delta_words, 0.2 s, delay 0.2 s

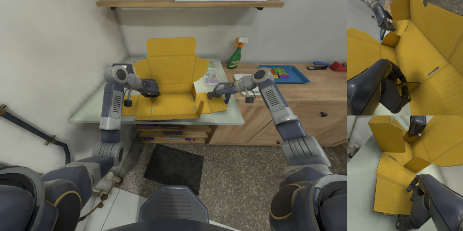R 238 502 483, -8 98 17, -95 -13 29, 33, tips 15 14 109, 15 80 111, 6 43 74, -10 41 66, -21 39 59. L -115 472 487, -5 91 42, -99 0 -13, 0, tips 16 -35 106, 20 -49 107, 7 -46 59, -10 -43 56, -22 -41 51. Base. Camera 507, 0 80 60, 100 0 0

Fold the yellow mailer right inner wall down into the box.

R left 13 up 26 away 2 tipaway 0 open 1t500500500i500500500m500500500r500500500l501500499 L left 1 down 25 away 1 tipnear 2t505479488i504516488m500500503r500500500l500500500 B500500500
